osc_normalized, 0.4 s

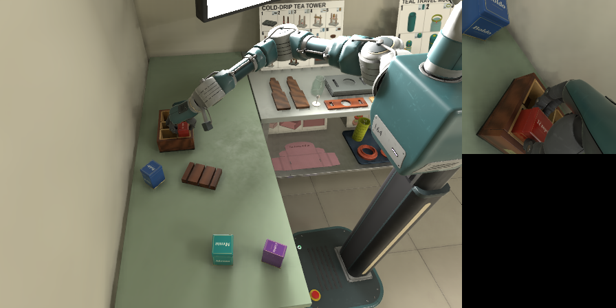R 603 -354 84, -1 -36 -93, 100 -2 0, 35, tips 15 23 124, 24 73 125, 6 72 125, -10 43 56, -22 42 51. Base. Camera 544 430 787, -10 -66 -74, -99 15 0

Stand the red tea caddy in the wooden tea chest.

[-0.002, 0.002, -0.041, 0.000, 0.000, 0.000, 0.58, 0.000, 0.000, 0.000, 0.000, 0.000, 0.000, 0.000, 0.000, 0.000, 0.000, 0.000, 0.000, 0.000, 0.000, 0.000, 0.000, 0.000, 0.000]
